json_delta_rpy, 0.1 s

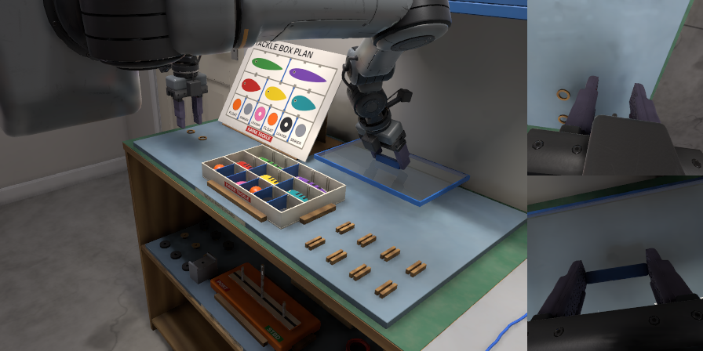R 686 -136 82, 57 1 -82, 1 -100 0, 70. L 385 293 117, 0 0 -100, -100 -1 0, 40. Base. Camera -153 -692 510, 56 70 -45, 78 -62 1

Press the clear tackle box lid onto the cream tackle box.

{"right": {"position": {"x": -15.0, "y": 2.7, "z": 5.6}, "grip": 0.63}}
